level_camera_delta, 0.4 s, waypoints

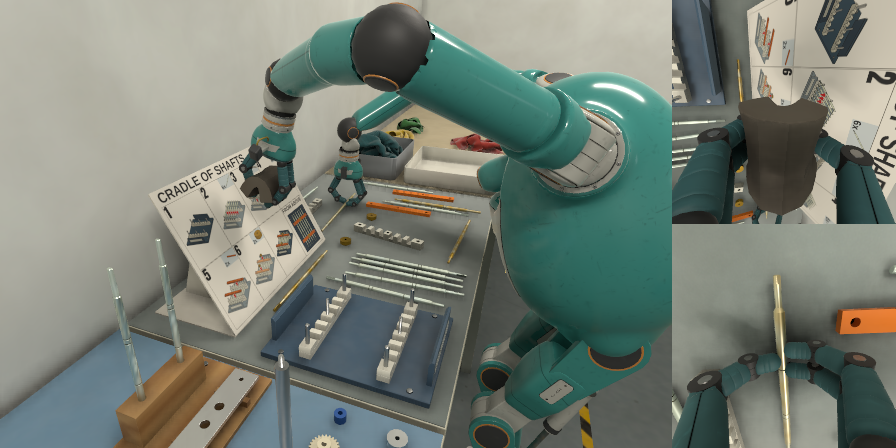R 40 546 1273, -1 100 1, 93 1 -38, 2, tips 0 -12 129, 12 8 130, -12 8 131. L -143 335 827, -25 96 10, -89 -27 37, 25, tips 0 22 146, 12 -20 147, -12 -19 146. Base. Camera 554, 0 43 90, 100 -1 0

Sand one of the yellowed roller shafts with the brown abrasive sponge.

R500507500500500500498t500510494i500493496m500490494 L500500500500500500496t500497500i500501500m500501500 B500500500
